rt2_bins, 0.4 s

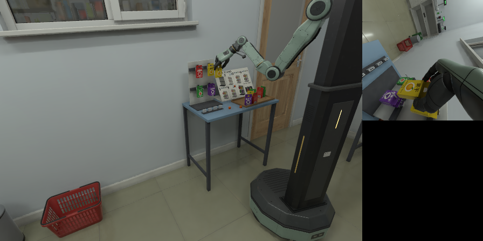R 582 372 355, 61 13 -79, -21 98 0, 33, tips 19 21 149, 20 92 150, 8 54 76, -14 51 67. Base. Camera -875 985 622, 89 -16 -43, -21 -98 -8

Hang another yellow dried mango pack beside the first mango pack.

0 142 132 130 128 129 128 215 128 128 128 128 128 128 128 128 128 128 128 128 128 128 128
